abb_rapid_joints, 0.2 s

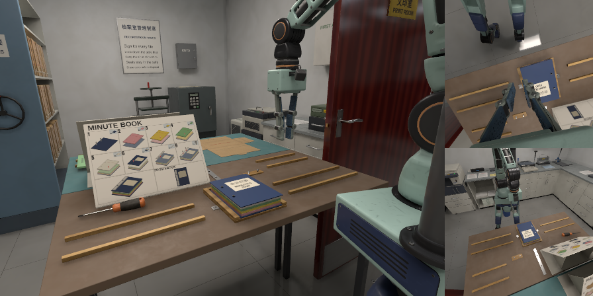R joints -19 6 2 116 0 58 7, 392 141 247, 0 0 -100, -25 97 0, 22. Torso joints 404. Base. Camera -307 467 411, 95 -18 -27, -19 -98 -3
MoveAbsJ [-19.2,6.3,2.1,115.6,-0.1,58.2,6.9], vmax, fine, tool0;
g_MoveTo 22.1;
Set_torso [404.3];
Set_base [0.0,0.0,0.0];

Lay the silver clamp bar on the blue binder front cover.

Set_base [21.1,31.2,0.1];
